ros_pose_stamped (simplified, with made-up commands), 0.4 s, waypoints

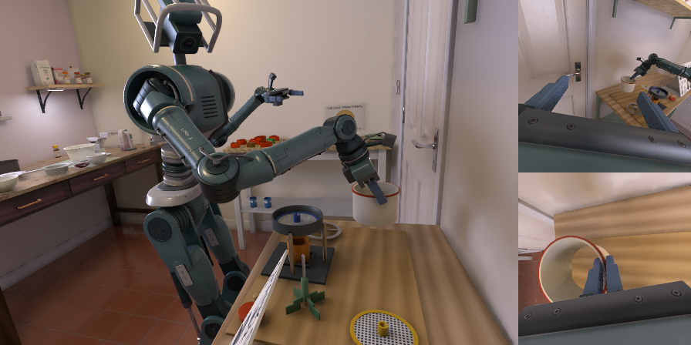R 602 -222 169, 48 11 -87, 0 -99 -12, 7. L 348 367 415, 72 -70 -7, -70 -71 -12, 110. Base. Camera 450 -964 454, -19 94 -27, 98 17 -9
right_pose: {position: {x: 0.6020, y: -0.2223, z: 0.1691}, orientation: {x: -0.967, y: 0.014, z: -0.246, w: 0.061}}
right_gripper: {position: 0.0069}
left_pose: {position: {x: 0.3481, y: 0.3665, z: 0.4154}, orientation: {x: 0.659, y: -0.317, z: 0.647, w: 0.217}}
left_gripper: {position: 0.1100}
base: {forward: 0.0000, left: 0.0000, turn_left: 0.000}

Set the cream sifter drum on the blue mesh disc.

right_pose: {position: {x: 0.4815, y: -0.2851, z: 0.2534}, orientation: {x: -0.967, y: 0.047, z: -0.247, w: 0.052}}
right_gripper: {position: 0.0004}
left_pose: {position: {x: 0.3479, y: 0.3667, z: 0.4154}, orientation: {x: 0.659, y: -0.317, z: 0.647, w: 0.216}}
base: {forward: 0.0000, left: -0.0002, turn_left: 0.000}
